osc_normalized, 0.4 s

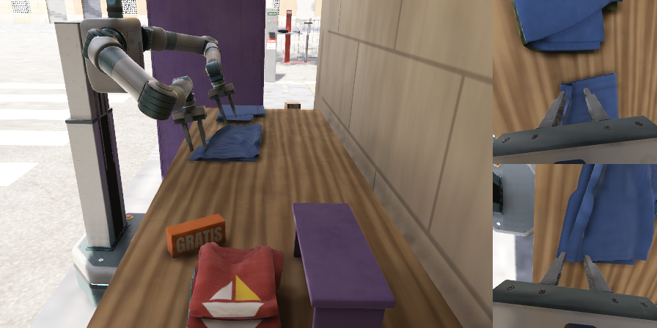R 415 -197 53, 20 0 -98, 98 3 20, 46. L 511 237 62, 30 1 -95, 95 3 30, 46. Base. Camera 683 -1667 593, -4 92 -38, 100 5 1

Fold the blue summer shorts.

[0.030, 0.018, 0.262, 0.000, 0.152, 0.000, 0.28, -0.001, -0.010, 0.240, -0.008, 0.248, 0.001, 0.28, 0.000, 0.000, 0.000]
